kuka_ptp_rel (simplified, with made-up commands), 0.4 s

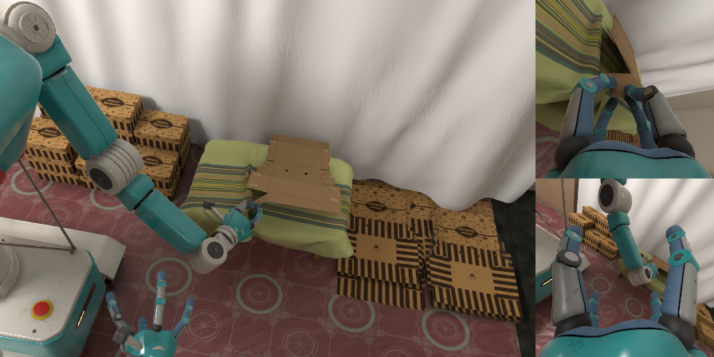R joints 43 23 -10 89 105 -88 32, 457 -71 445, -31 94 -15, 90 25 -35, 126, tips 0 -73 123, 72 0 123, 0 72 123, -72 0 123. L joints 58 -5 0 33 97 82 137, 593 306 254, 37 90 -25, -23 35 91, 19, tips 0 8 123, 23 0 123, 0 -25 124, -9 0 124. Torso joints 19. Camera 661 -401 1263, -4 63 -78, 99 15 7

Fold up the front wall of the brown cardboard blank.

L: PTP_REL {A1 -1.54, A2 -0.36, A3 0.56, A4 3.93, A5 0.53, A6 -0.06, A7 -9.26}
L: GRIP(13.8)
